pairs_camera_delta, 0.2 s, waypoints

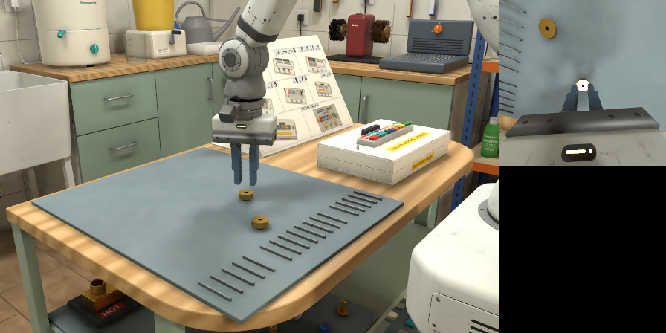R -8 21 890, 1 94 34, -98 -6 21, 18. Base. Camera 373, -1 -94 -34

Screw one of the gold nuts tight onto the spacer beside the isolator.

position x=+0 y=+4 z=+3 grip=+22 | base forward=+0 left=+0 turn_left=+0.0
